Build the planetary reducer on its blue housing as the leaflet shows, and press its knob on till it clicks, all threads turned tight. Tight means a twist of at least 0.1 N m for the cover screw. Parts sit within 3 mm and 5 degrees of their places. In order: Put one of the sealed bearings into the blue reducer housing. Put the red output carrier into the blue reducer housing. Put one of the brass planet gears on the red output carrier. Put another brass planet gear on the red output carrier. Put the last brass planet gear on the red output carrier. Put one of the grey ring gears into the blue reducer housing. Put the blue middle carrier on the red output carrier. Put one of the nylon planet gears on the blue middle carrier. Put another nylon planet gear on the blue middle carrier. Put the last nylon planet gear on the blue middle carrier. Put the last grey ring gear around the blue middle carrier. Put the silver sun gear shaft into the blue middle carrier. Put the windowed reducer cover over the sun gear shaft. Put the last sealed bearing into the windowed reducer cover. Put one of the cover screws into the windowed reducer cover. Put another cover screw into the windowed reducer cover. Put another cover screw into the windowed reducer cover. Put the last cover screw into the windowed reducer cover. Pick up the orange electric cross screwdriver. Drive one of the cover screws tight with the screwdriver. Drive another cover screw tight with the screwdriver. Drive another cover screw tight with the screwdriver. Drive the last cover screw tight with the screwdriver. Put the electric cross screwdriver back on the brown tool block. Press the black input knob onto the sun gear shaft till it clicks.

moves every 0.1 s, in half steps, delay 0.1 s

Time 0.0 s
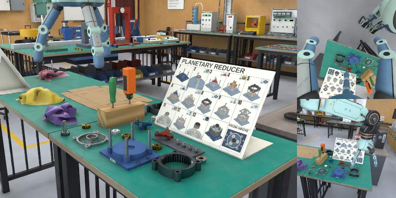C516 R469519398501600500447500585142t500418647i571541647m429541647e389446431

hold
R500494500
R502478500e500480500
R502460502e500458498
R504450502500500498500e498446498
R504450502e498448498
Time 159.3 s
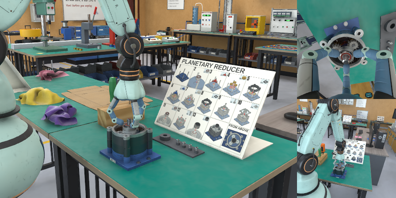C516 R487585479500600500599500488038t500473633i523514633m477513632e450446467

R500454500
R500460500
R500474500
R500486500
hold
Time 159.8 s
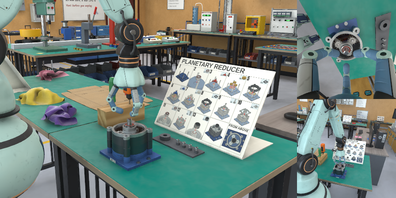C516 R487576479500600501599500488038t500473633i523514633m477513632e443441464

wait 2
Rt500498502i502501502m498501502
Rt500487509i512507510m488507510
Rt500467516i530517516m471517516
Rt500456512i539522512m461523512
Rt500460504i535520504m466520504
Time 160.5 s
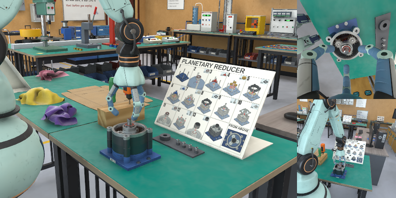C516 R487576479500600501599500488082t500450647i543525647m457524646e442440464

Rt500476498i521512498m479512498
hold
hold
hold
R502496501t500512500i490494500m510494500
R502490501t500513500
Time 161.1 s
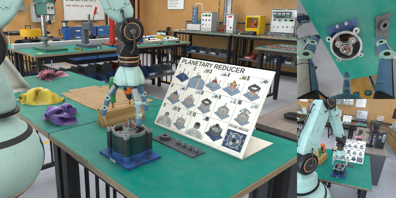C516 R487576479500600501599500488142t500418647i570541647m430540647e442440464

R508484500t500511500i491494500m510494500
R516480500500498500500t500507499i491495499m509495499
R529480502500496500500t500505500i491495500m510495500
R543484503500496500500t500505500i490495500m510494500
R557492505500494500500t500506500i490494500m511494500
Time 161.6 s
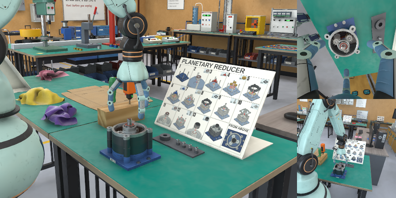C516 R491571479500600501599500489111t500435647i555531647m446531647e441439463

R567500504500492500500t500507500i490494500m510494500
R574506503500492500500t500508500i490494500m510494500
R579512505500492500500t500509500i490494500m510494500
R579516505498492499500t500509500i490494500m510494500
R580520503499492498500t500509500i490494500m510494500
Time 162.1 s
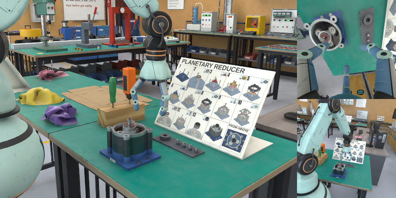C516 R509571480499600501600501496081t500445647i540523647m461523647e452446464

R578524503501492498500t500510500i489494500m511494500
R576530502501492498500t500512500i489494500m511494500
R570540502501492498500t500512500i489494500m511494500
R563550503t500513500i489494500m510494500
R553556502501498498500t500513500i495497500m505497500
